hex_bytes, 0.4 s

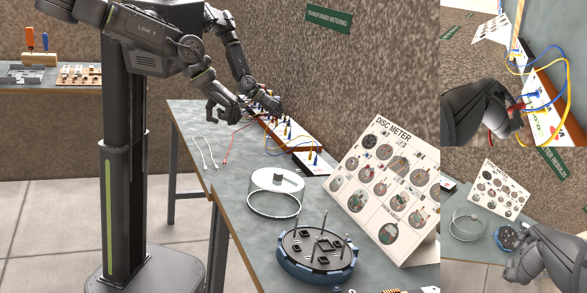R 38 379 992, 0 100 0, 98 0 -19, 12, tips 14 22 91, 14 57 92, 5 37 62, -8 34 55, -18 33 50. L 309 611 1744, 63 72 30, -52 11 84, 3, tips 15 -26 90, 16 -45 92, 5 -38 53, -9 -36 48, -18 -35 43. Base. Camera 731, 3 40 91, 100 -8 0

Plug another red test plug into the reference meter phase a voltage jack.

800800800800800800DAA8008008008008008008008008008008008008008008006668D8913A645FA9A5FFF8008008008008008008008008008008008007FC8007F4800800800
